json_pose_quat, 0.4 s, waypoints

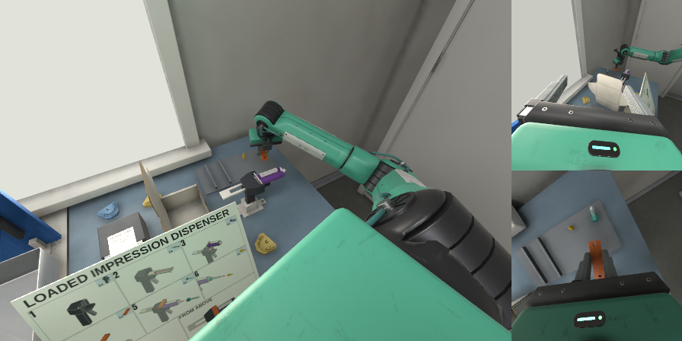R 601 -497 114, 30 -17 -94, -52 -86 -1, 21. L 554 201 434, 33 -93 -17, -94 -30 -17, 110. Base. Head -40 47. Camera 116 -52 698, 52 -44 -73, -64 -77 0
{"right": {"position": [0.601, -0.497, 0.114], "rotation": [0.042, 0.949, -0.264, 0.169], "gripper": 0.021}, "left": {"position": [0.554, 0.201, 0.434], "rotation": [0.324, 0.583, -0.497, 0.555], "gripper": 0.110}, "base": [0.000, 0.000, 0.000], "head": [-0.699, 0.813]}

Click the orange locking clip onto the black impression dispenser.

{"right": {"position": [0.532, -0.421, 0.183], "rotation": [0.021, 0.973, -0.152, 0.169], "gripper": 0.019}, "left": {"position": [0.554, 0.200, 0.434]}, "base": [0.000, 0.000, 0.001]}
